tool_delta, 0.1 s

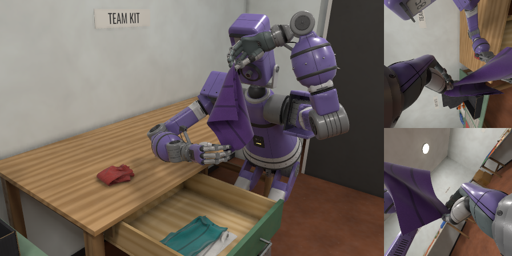R 125 433 986, 97 -20 -15, -19 -19 -96, 9, tips 15 33 124, 21 55 126, 4 58 126, -12 58 122. L 131 173 1000, -69 57 -44, 54 0 -84, 0, tips 16 -40 125, 22 -51 126, 5 -47 125, -13 -47 122. Base. Camera 1491, 1 35 94, 100 -3 0

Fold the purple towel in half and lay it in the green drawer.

R500500500500500500491t500504500i500496500m500494499r500495500 L500500500t503466483i496520490m500509495r500500500 B500500500
